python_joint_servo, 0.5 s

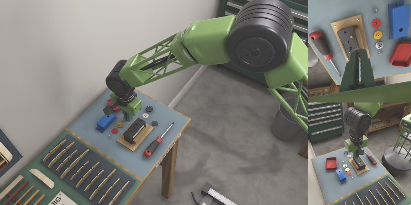R joints 1 44 89 0 47 -78, 939 -13 959, 0 0 -100, 97 -22 0, 7. Torso joints 641. Base. Camera 599 541 1886, 24 -57 -79, -93 -37 -1
arm.servo_j([0.015, 0.772, 1.559, 0.001, 0.812, -1.360])
arm.gripper.move(0.007)
torso.move(0.641)
base.move(0.000, 0.000, 0.000)

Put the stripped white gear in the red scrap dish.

arm.servo_j([0.101, 0.907, 1.319, 0.001, 0.917, -1.445])
arm.gripper.move(0.000)
